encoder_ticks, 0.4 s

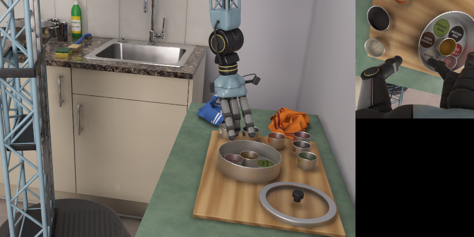R joints 35 69 3 104 21 -3 39, 594 -317 113, 15 -5 -99, -6 -100 4, 66, tips 0 -44 176, 30 124 157, 0 44 179, -30 124 157. Torso joints 862. Camera 148 -1553 642, 19 91 -37, 98 -19 5
2442,2836,2088,3235,2282,2018,2490,66,0,-44,176,30,124,157,0,44,179,-30,124,157,862

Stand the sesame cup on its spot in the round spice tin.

2278,2841,2038,3249,2433,2018,2618,66,0,-45,176,30,124,157,0,44,179,-30,124,157,862
